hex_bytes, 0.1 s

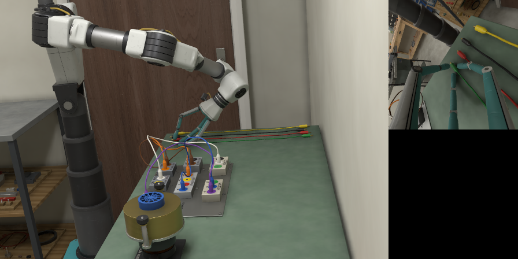R -127 647 1852, -77 64 4, 64 77 -3, 22, tips 0 -17 200, 16 9 200, -15 9 200. Base. Camera 664, -3 31 95, 99 11 0

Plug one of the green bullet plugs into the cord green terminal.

7FE8077FF800800800DBC800800800800800800800800800800800800
